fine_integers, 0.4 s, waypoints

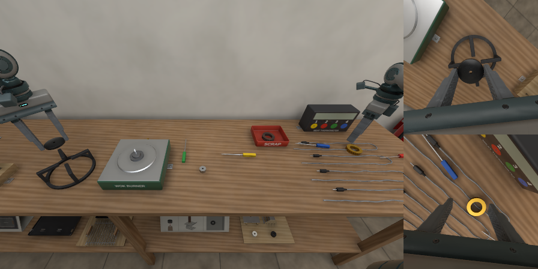R 490 -794 87, 0 1 -100, 37 -93 -1, 80. L 671 365 160, 0 1 -100, -50 87 0, 58. Base. Head -15 40. Camera 138 -23 546, 74 -19 -65, -25 -97 0
49010,-79376,8704,-30781,-5830,-12,8023,67070,36531,16016,-8140,30334,81,5816,0,0,0,-2554,7015

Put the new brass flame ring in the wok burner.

47460,-82243,4972,-31335,-608,28,8023,67055,36552,16060,-8141,30333,60,4864,-7,-5,4,-2538,7014
